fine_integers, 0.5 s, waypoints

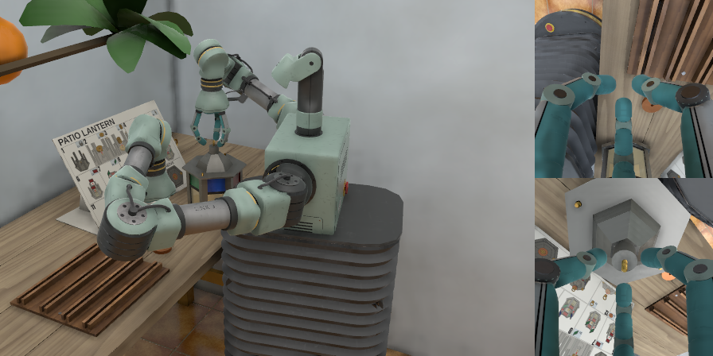R 318 -136 245, 0 0 -100, -2 100 0, 39, tips 0 -27 146, 24 14 146, -24 14 146. L 337 235 159, 0 0 -100, 90 44 0, 19, tips 0 18 146, 15 -9 146, -14 -9 147. Base. Camera -176 1331 854, 20 -88 -43, -97 -23 1
31791,-13575,24473,-282,31371,-48,3863,0,-2738,14635,2362,1355,14649,-2370,1361,14616,33721,23540,15888,16599,26644,-65,1862,0,1761,14630,1491,-902,14628,-1447,-872,14660,0,0,0

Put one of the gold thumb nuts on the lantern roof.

37491,-23119,26462,-296,31419,53,3914,0,-2829,14663,2381,1346,14604,-2408,1370,14626,33699,23530,15904,16598,26641,-57,1924,0,1763,14611,1531,-906,14592,-1419,-848,14626,-1,5,1
